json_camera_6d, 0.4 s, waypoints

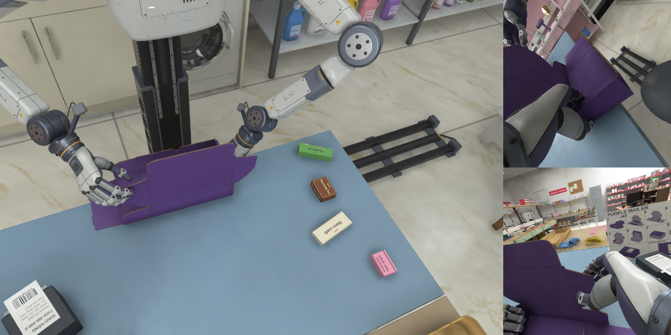R -303 43 972, 72 37 58, 19 71 -68, 33, tips 15 23 124, 21 71 126, 4 71 125, -12 72 122, -27 74 109. L -80 21 1214, -3 70 71, 92 -26 28, 17, tips 16 -35 122, 21 -66 124, 4 -67 124, -13 -67 121, -28 -67 110. Base. Camera 1856, 9 -57 -81
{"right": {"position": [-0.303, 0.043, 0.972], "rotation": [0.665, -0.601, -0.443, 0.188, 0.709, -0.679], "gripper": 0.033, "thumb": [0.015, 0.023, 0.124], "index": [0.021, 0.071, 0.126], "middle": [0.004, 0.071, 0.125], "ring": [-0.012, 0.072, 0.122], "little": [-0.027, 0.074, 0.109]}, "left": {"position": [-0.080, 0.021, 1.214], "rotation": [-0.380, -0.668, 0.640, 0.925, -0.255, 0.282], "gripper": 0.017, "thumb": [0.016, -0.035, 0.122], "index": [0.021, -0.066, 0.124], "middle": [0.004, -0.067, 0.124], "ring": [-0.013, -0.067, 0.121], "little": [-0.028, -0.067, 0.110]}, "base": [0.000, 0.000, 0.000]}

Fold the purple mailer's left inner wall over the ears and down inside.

{"right": {"position": [-0.303, 0.043, 0.972], "rotation": [0.665, -0.601, -0.443, 0.189, 0.709, -0.680], "gripper": 0.034, "thumb": [0.015, 0.022, 0.124], "index": [0.021, 0.071, 0.125], "middle": [0.004, 0.072, 0.125], "ring": [-0.012, 0.072, 0.122], "little": [-0.027, 0.074, 0.109]}, "left": {"position": [-0.075, 0.018, 1.214], "rotation": [-0.379, -0.668, 0.640, 0.925, -0.254, 0.283], "gripper": 0.000, "thumb": [0.016, -0.046, 0.119], "index": [0.021, -0.057, 0.123], "middle": [0.004, -0.062, 0.124], "ring": [-0.013, -0.067, 0.121], "little": [-0.028, -0.064, 0.110]}, "base": [0.000, 0.000, 0.000]}
